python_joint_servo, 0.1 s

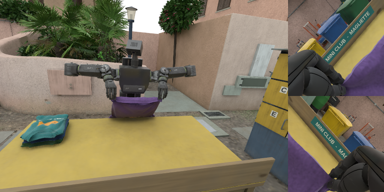R joints 109 69 -94 134 63 -64 60, 477 -161 1019, 23 6 -97, 94 25 24, 0, tips 12 34 104, 19 43 106, 2 41 105, -11 38 102, -23 40 92. L joints 121 55 -105 134 61 -65 73, 476 144 1018, 23 -6 -97, -94 25 -24, 0, tips 13 -30 105, 19 -42 105, 7 -42 106, -11 -38 102, -23 -40 92. Torso joints 623. Base. Camera 1321 -168 1329, -92 22 -32, 21 98 7
right.servo_j([1.909, 1.197, -1.642, 2.343, 1.097, -1.112, 1.045])
right.gripper.move(0.000)
right.move_thumb(0.012, 0.034, 0.104)
right.move_index(0.019, 0.043, 0.106)
right.move_middle(0.002, 0.041, 0.105)
right.move_ring(-0.011, 0.038, 0.102)
right.move_little(-0.023, 0.040, 0.092)
left.servo_j([2.113, 0.952, -1.837, 2.331, 1.072, -1.141, 1.276])
left.gripper.move(0.000)
left.move_thumb(0.013, -0.030, 0.105)
left.move_index(0.019, -0.042, 0.105)
left.move_middle(0.007, -0.042, 0.106)
left.move_ring(-0.011, -0.038, 0.102)
left.move_little(-0.023, -0.040, 0.092)
torso.move(0.623)
base.move(0.000, 0.000, 0.000)

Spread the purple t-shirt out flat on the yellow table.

right.servo_j([1.912, 1.201, -1.639, 2.351, 1.099, -1.116, 1.048])
right.move_thumb(0.018, 0.068, 0.083)
right.move_index(0.015, 0.021, 0.094)
right.move_middle(0.004, 0.032, 0.100)
left.servo_j([2.116, 0.955, -1.835, 2.338, 1.074, -1.145, 1.279])
left.move_thumb(0.017, -0.062, 0.089)
left.move_index(0.015, -0.023, 0.097)
left.move_middle(0.004, -0.033, 0.101)
left.move_ring(-0.011, -0.039, 0.102)
left.move_little(-0.023, -0.039, 0.092)
base.move(0.045, 0.000, -0.001)
